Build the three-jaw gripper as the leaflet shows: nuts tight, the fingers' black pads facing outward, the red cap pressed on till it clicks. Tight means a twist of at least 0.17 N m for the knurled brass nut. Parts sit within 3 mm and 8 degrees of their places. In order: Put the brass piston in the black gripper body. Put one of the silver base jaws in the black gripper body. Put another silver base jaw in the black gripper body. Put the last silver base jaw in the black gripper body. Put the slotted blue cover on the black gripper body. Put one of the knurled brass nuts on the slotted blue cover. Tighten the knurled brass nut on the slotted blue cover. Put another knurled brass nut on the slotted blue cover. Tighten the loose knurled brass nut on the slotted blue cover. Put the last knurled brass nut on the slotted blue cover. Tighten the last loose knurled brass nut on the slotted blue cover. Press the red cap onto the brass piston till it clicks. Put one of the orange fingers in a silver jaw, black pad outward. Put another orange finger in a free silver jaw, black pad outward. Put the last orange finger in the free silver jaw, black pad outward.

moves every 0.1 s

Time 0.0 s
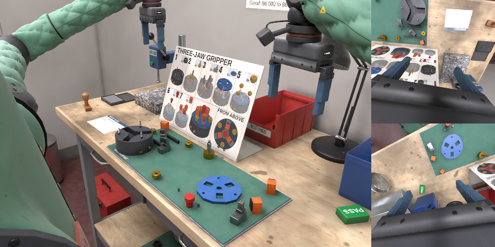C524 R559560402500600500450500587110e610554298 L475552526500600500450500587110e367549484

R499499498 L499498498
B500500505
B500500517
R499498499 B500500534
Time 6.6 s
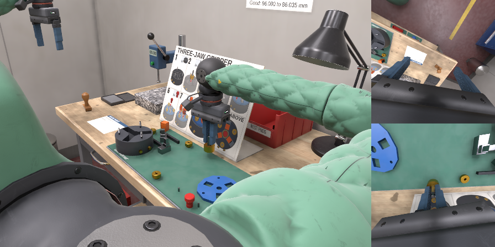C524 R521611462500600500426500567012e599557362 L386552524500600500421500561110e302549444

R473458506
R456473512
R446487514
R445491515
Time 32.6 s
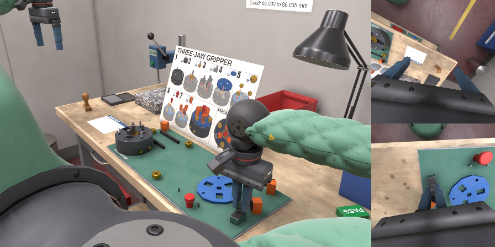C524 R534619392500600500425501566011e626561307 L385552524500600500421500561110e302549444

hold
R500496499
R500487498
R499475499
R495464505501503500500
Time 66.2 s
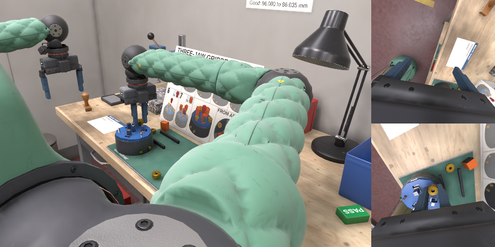C524 R464610490500600500590500544022e552554398 L399589506500600500575499566105e294546435

R500499498501556500500
R500499498500556500500
R500499499500556500500
R500499499500556500500
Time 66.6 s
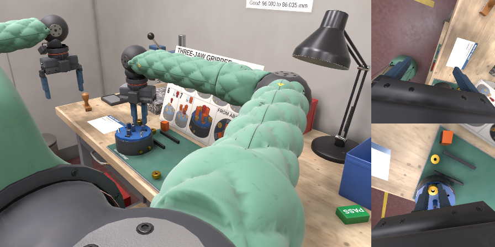C524 R464610490500600500594500465022e552555398 L399589506500600501575499566105e294547435

R500499499500555500500e490510504
R500499499500556499500
R500499499500557500500
R500499499500556500500
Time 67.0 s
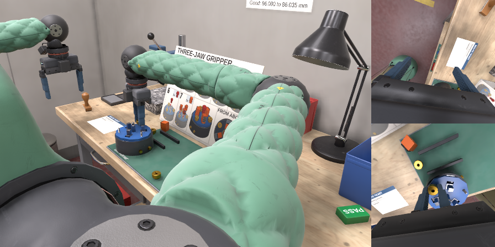C524 R464610490500600500540500408022e551557398 L399589506500600500575499566105e294547435

R500499499500556499500
R500499499500555500514
R500499499500541500509
R500499498500520500500
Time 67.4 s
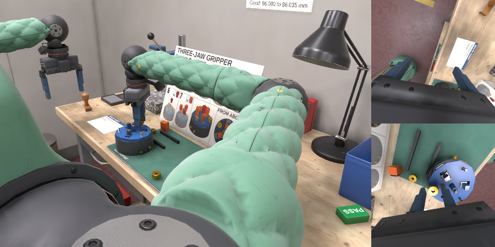C524 R464610491500600500475500403036e551559398 L399589506500600500575499566105e294547435

hold
hold
R501498499500486500500
R501498499500464500500
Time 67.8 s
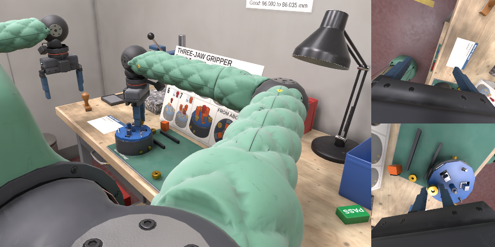C524 R464610491500600500487500401031e551559398 L399589506500600501575499566105e294547435

R500498498500447500500
R500498498500442500500
R500498499500442500500
R501498499500442500500
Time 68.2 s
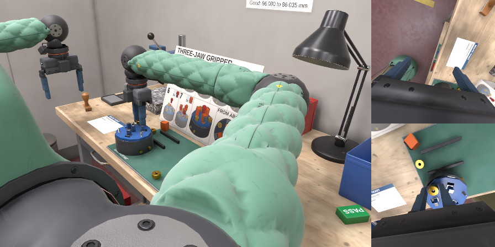C524 R464610491501600500555499417031e551556398 L399589506500600501575499566105e294547435

R500498498500443500500
R501498498500442500500
R500498498500443500500
R500498498500443500500e494504502
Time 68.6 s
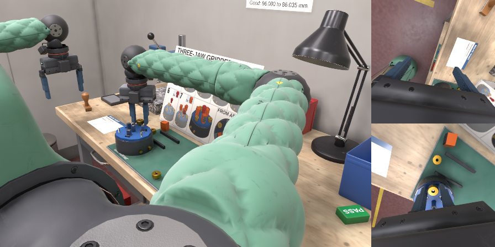C524 R464610490501600500599499483031e551555398 L399589506500600501575499566105e294547435

R500498499500442500500
R500499499500442500500
R500498499500443500500
R500498498500442500500
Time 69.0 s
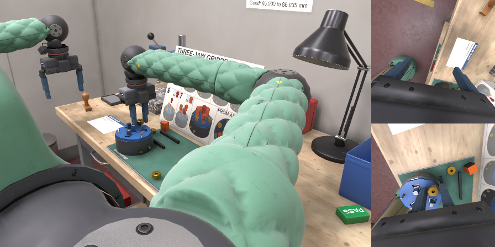C524 R464610491501600500579499562031e551554398 L399589506500600501575499566105e294547435

R500498498500442500500
R500498498500442501500
R500499498500443501500
R501498498500442500500
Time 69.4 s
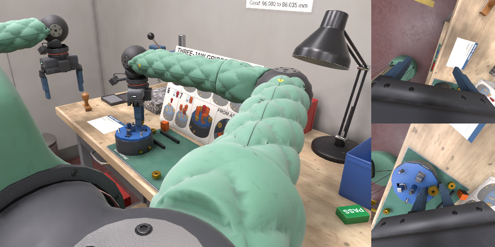C524 R464610490500600501508499600031e552553398 L399589506500600501575499566105e294547435

R500498498500442500500
R500498499500442500500
R500499499500443500500
R500498498500443500500
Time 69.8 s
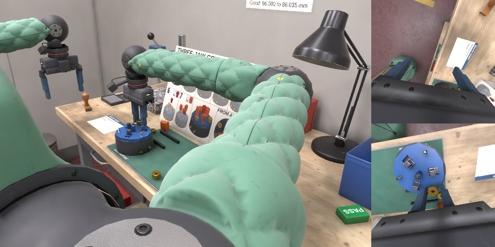C524 R464610491500600500425500566031e552552398 L399589506500600501575499566105e294547435

R500498498500442500500
R500498498500442500500
R500499499500443500500
R500498499500442500469
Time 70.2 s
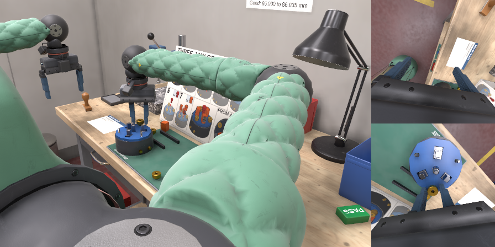C524 R464610490499600500401499490031e552552398 L399589506500600501575499566105e294547435

R501498498500457500500
R501498498500478500500
hold
hold
hold
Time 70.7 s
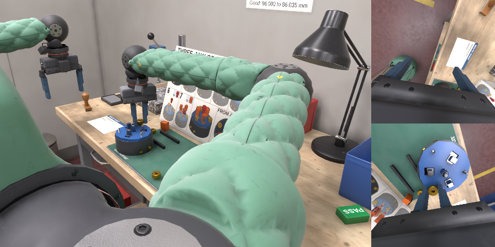C524 R464610490500600499408499461024e552551398 L399589506500600501575499566105e294547435

R500499498500523500500
R500499498500546500500
R500499498500557500500e494508502
R500499498500556500500
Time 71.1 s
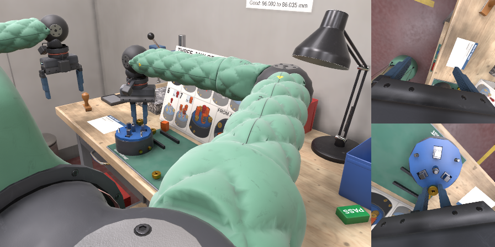C524 R464610490499600500401500511024e552552398 L399589506500600501575499566105e294547435

R500499498500557500500
R500499498501557500500
R500499498500557500500
R500499499500556500500
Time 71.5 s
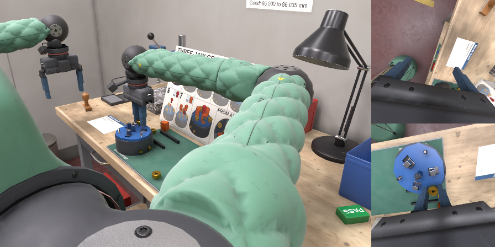C524 R464610490500600500440500580024e552552398 L399589506500600501575499566105e294548435

R500499499500557500500e493508502
R500499499500556500500
R500499498500557500500
R500499498500557500500
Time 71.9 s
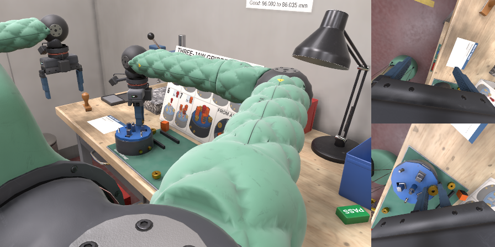C524 R464610490500600501516499599024e552553398 L399589506500600500575499566105e294546435

R500499498500558500500
R500499498500557500500
R500499498500556500500
R500499498500557500500e492509503
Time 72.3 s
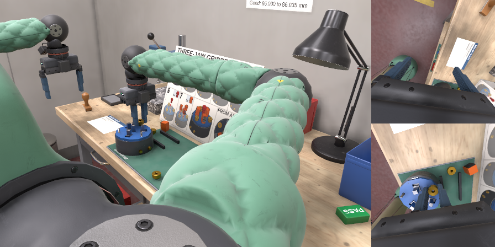C524 R464610490500600500577500563024e552554398 L399589506500600500575499566105e294546435

R500499498500557500500
R500499498500557500500
R500499498500557500500
R500499498500557500500
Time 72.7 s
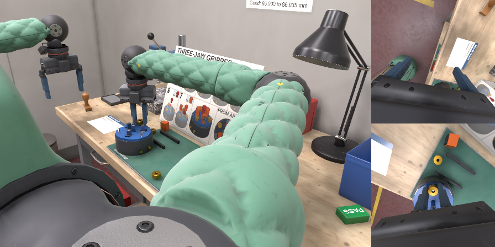C524 R464610490501600500597500476024e552555398 L399589506500600501575499566105e294547435

R500499498500556500500
R500499498500557500500
R500499498500556500500e492509503
R500499498500557500500
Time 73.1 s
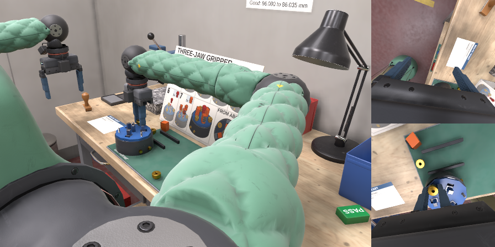C524 R464610490500600500559500419024e551557398 L399589506500600501575499566105e294547435

R500499498500557500500
R500499498500556500515
R500499498500542500508
R500499498500521500500e491509503
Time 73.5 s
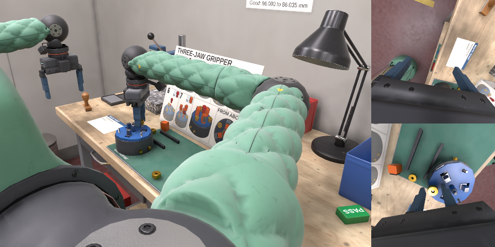C524 R464611490500600499478499402039e551558398 L399589506500600501575499566105e294547435

R500498499500491500500
R500498499500463500500
R500499498500447500500
R500498498500443500500
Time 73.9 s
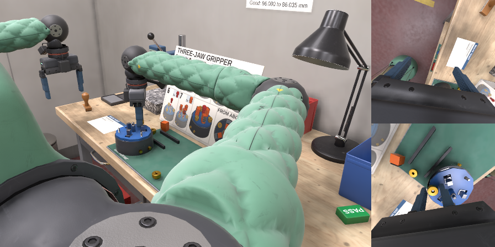C524 R464611490500600499517499401032e551558398 L399589506500600500575499566105e294546435

R501498499500443500500
R501498499500443500500
R500498499500443500500
R500498498501443500500
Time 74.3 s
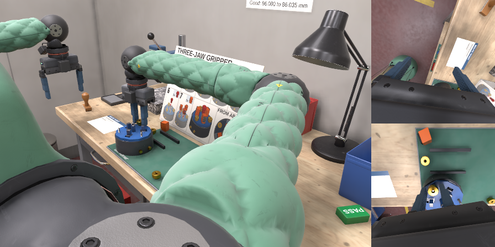C524 R464611490501600499583499445032e551556398 L399589506500600501575499566105e294546435

R500498498500442500500
R501498498500443500500
R500498499500442500500
R500498499500442500500
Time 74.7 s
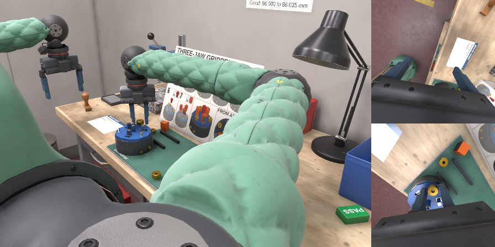C524 R464611490501600500597499525032e552554398 L399589506500600501575499566105e294546435

R499498498500443500500e494505502
R500498498500443500500
R501499499500443500500
R500497499500443500500
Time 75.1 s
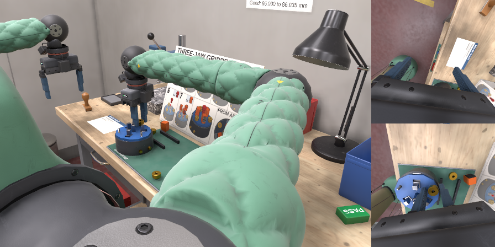C524 R464610491501600501548499588032e552554398 L399589506500600501575499566105e294547435

R500499498500442500500
R500498498500442500500
R500498498500443500500
R500498498500442500500
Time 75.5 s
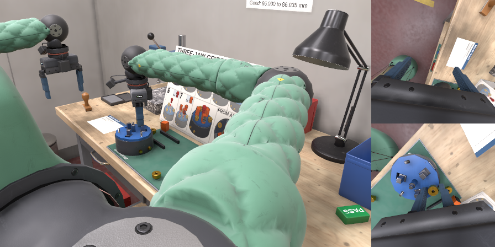C524 R464610490500600501468499595032e552553398 L399589506500600501575499566105e294547435

R500499499499442500500
R500499499499443500500
R500498498500442500500
R500498498500443500500
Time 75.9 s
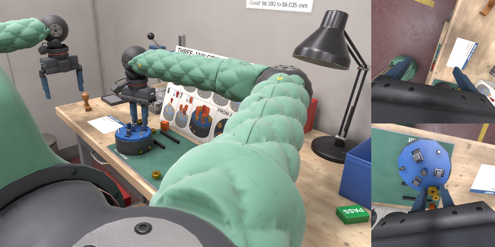C524 R464611490500600500413500549032e552552398 L399589506500600501575499566105e294547435

R500498498500443500500
R500498499500442500468
R501498499500456500500
R500498498500479500500
